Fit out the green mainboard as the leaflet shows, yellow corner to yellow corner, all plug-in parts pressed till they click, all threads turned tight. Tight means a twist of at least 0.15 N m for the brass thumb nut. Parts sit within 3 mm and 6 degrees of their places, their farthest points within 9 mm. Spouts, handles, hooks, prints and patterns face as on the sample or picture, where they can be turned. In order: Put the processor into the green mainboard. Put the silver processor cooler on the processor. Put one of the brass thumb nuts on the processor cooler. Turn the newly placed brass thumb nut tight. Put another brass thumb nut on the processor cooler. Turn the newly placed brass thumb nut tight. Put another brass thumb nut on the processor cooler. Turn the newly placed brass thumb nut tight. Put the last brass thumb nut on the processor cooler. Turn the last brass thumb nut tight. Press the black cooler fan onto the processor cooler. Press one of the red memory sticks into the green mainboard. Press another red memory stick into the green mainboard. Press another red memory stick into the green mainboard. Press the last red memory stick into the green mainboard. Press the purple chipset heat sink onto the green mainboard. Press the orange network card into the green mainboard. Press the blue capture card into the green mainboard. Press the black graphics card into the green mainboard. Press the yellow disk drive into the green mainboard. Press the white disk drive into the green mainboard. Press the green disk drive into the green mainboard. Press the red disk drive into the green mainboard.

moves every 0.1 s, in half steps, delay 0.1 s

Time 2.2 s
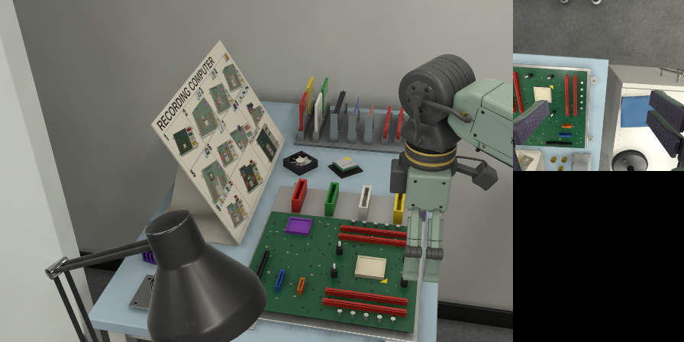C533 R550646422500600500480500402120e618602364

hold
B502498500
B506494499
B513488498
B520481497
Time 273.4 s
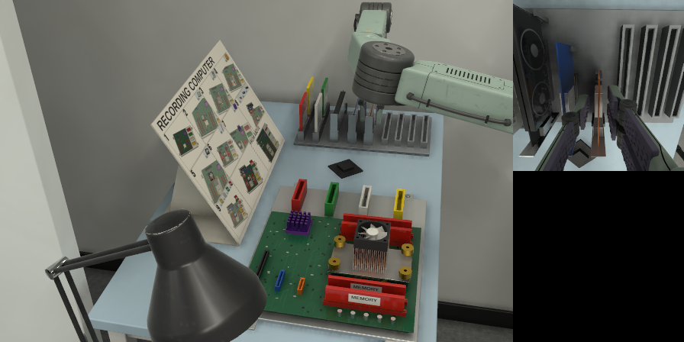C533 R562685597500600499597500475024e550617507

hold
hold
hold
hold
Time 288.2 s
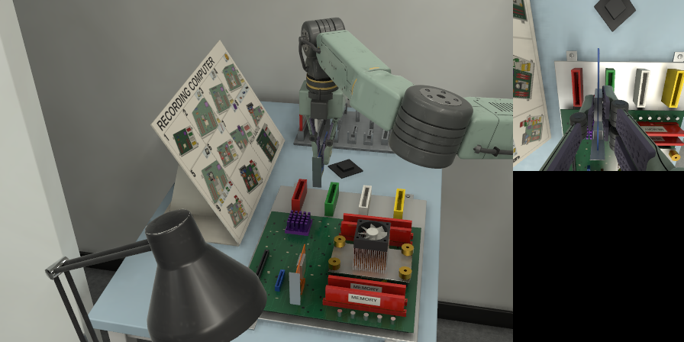C533 R525669525499600500597501475009e555609442

R460502393
R461504395
R460506393
R461506395499500503500
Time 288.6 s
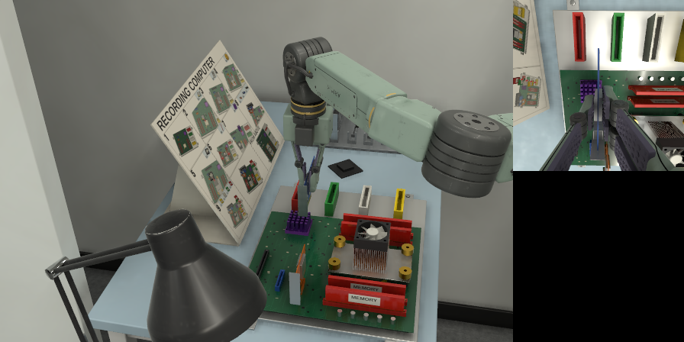C533 R516670502500600500597500475009e563611427

R459506391
R461508395
R460508393
R463510401
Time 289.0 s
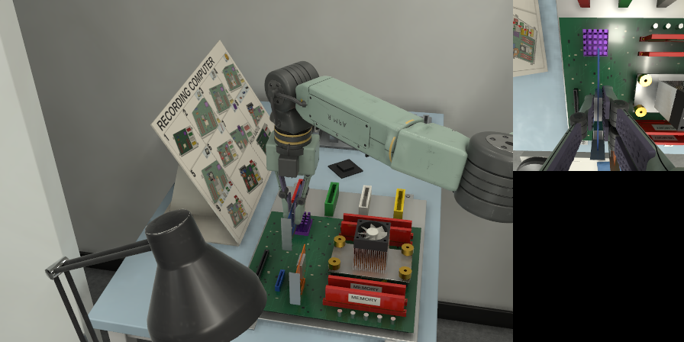C533 R508672479499600500597501475009e572613416

R470510415
R476512436
R486514463
R494520485
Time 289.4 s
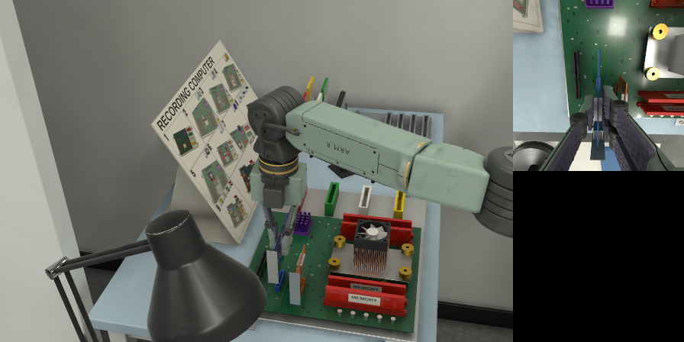C533 R502674463499600500597501475009e576616411

R499522496
R500516500
hold
hold
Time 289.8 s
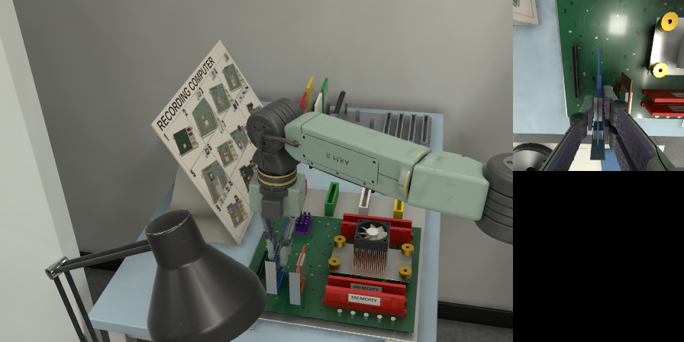C533 R501678462499600500597501475009e577618410

hold
R500504500
R500510500
R501516502
R499516503
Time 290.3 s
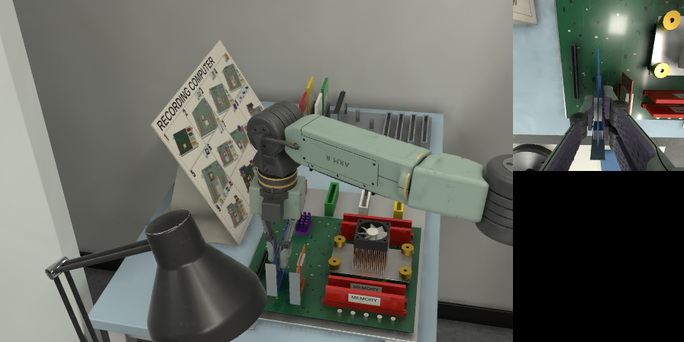C533 R501679462499600500597501475009e577618410

R498516501
R500518500
R500522500
R500530500
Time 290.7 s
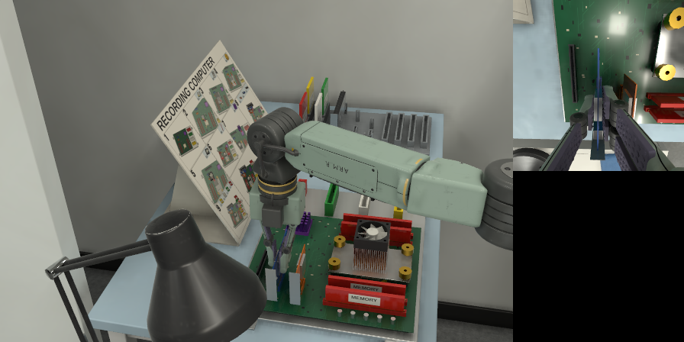C533 R501682462498600500597502475009e576620410

R500536500
R500542500
hold
hold
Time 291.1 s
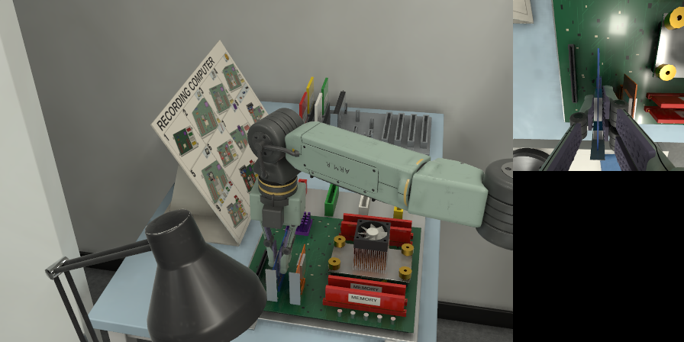C533 R501682462498600500597502475009e576620410

R500536500
R500528500
R500518500
R500508500
R500500500
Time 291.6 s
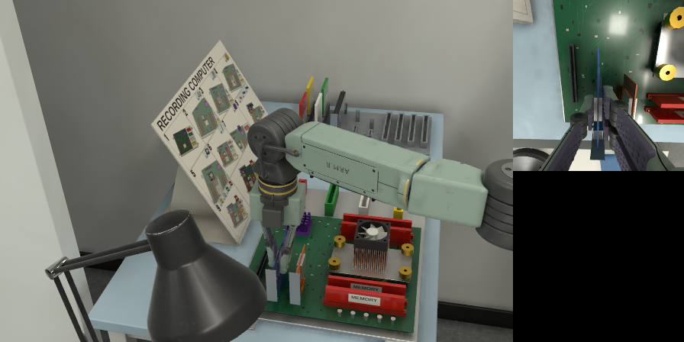C533 R501682462498600500597502475009e576620410

R500494500
hold
hold
R500494500498500501510
hold
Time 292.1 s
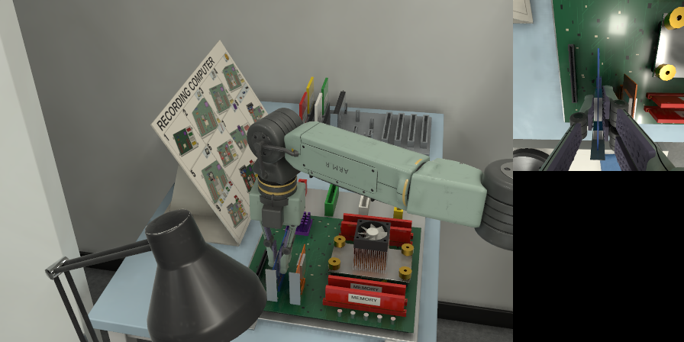C533 R501682462499600500597501475009e576620410

hold
hold
hold
hold
hold
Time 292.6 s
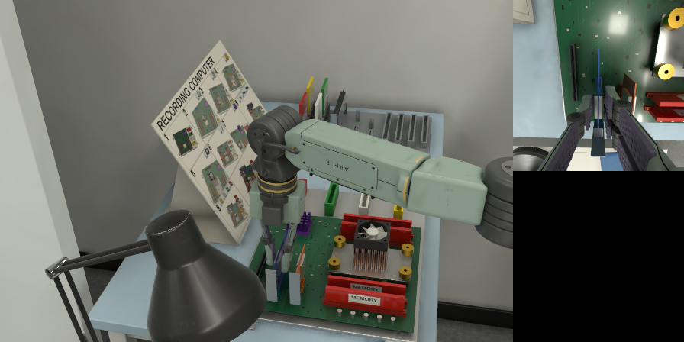C533 R501681462498600500597502475018e576619410

hold
R501494502
R500482500
R500468500
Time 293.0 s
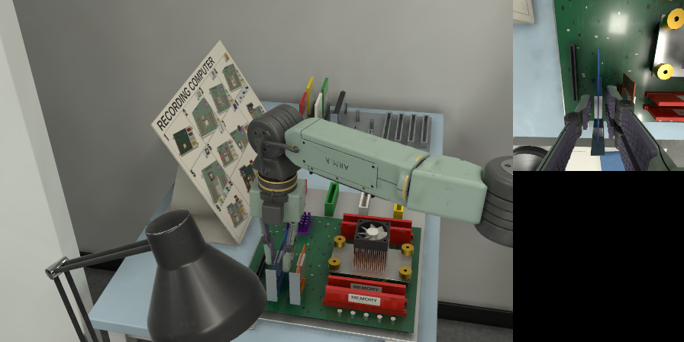C533 R501680462498600499597501475019e576619410

R500456500
R503460507
R507476523
R514488548502500499509
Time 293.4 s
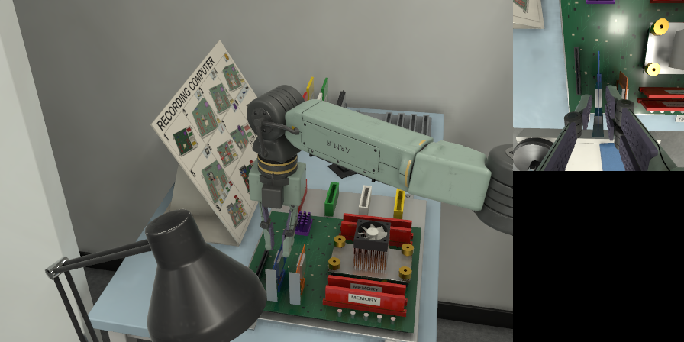C533 R501673462498600499597502475019e577615411

R522492575e478498521
R526494593e469496531
R528494603e463492539
R528492605
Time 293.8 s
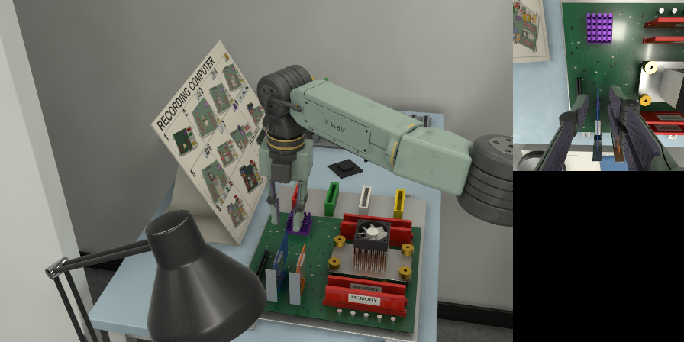C533 R506671480498600500597501475028e572614415

R531494606
R530494604
R531494606
R532496608
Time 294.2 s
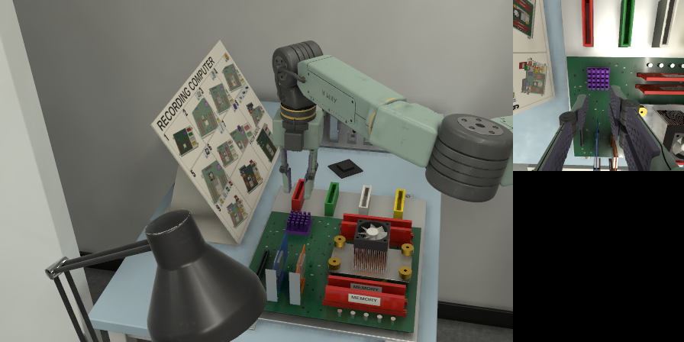C533 R513669502498600500597501475028e564611425

R530496604499500498500
R529496607
R530496608
R530496604502500499500
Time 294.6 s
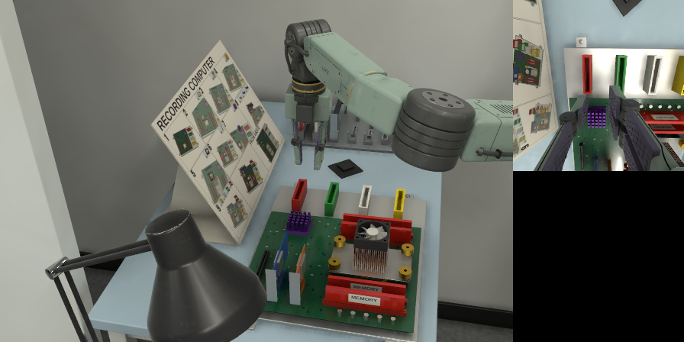C533 R519668526499600499597500475028e556609441

R530496604
R530496604
R528496605
R529496607
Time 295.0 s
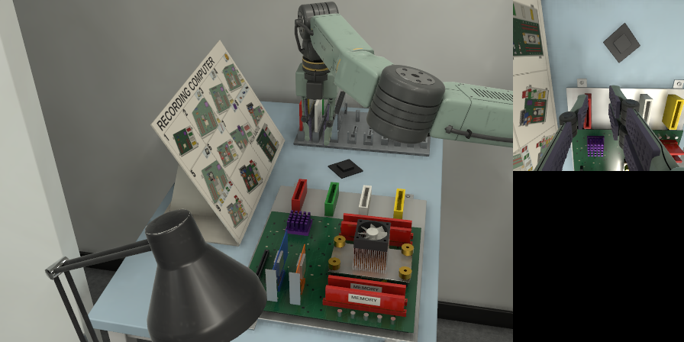C533 R526667548500600499597500475028e550608459

R531498606
R532498608
R528498605
R530498604502500499500
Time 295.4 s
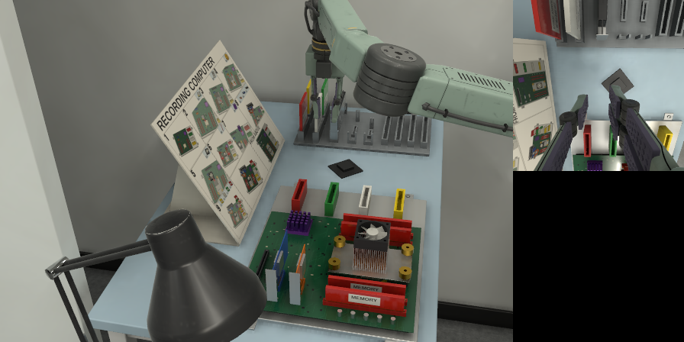C533 R532667571500600499597500475028e548608480

R530500604
R531502606
R528502605
R527502595
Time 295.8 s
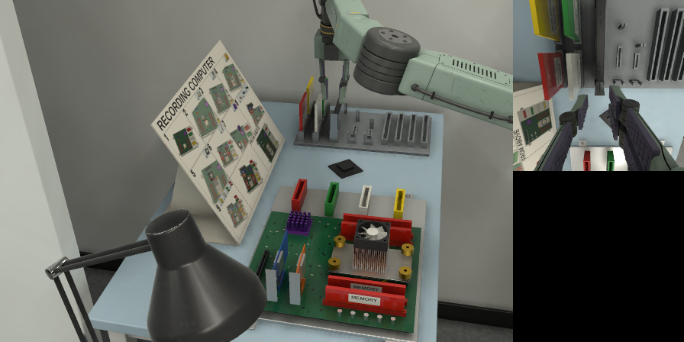C533 R539667594500600499597499475028e551609502

R524506581
R515514556
R506528528
R501534508
